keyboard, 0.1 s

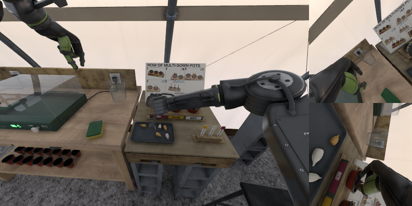R 23 374 492, 47 60 65, -83 6 55, 3, tips 15 35 124, 16 60 126, 6 44 69, -10 41 61, -21 39 56. L -296 113 413, 0 100 0, -6 0 -100, 12, tips 15 -28 125, 15 -66 125, 6 -44 74, -10 -40 66, -22 -39 59. Base. Camera 461, 0 59 81, 100 0 0

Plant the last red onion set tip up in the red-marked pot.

R> x3
